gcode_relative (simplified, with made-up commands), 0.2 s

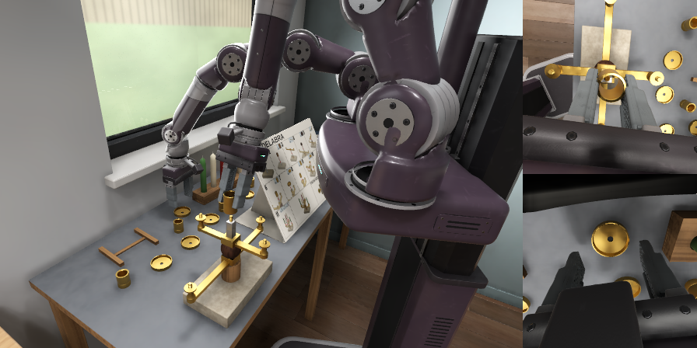R 551 -207 61, 0 0 -100, -32 -95 0, 68. L 326 74 249, 17 30 -94, 88 -48 0, 29. Base. Camera 216 614 582, 8 -89 -44, -99 -12 5

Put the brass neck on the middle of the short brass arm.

T2 G91 G1 X-1.7 Y0.9 Z-12.0 A0.0 B0.0 C0.0 S0.0
